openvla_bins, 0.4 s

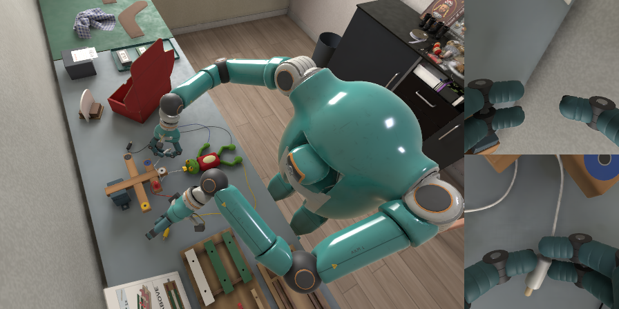R -258 3 947, -28 69 66, -95 -28 -11, 4, tips 0 -12 130, 12 6 130, -12 11 132. L -218 214 700, -74 61 29, -22 19 -96, 26, tips 0 23 129, 12 -21 131, -12 -21 130. Base. Camera 865, 11 -53 -84

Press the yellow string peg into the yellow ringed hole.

147 128 106 81 94 138 1 128 126 128 128 129 128 128 129 129 130 136 148 162 126 80 52 128 128 128 128 128 128 128 128 128 128 128 128
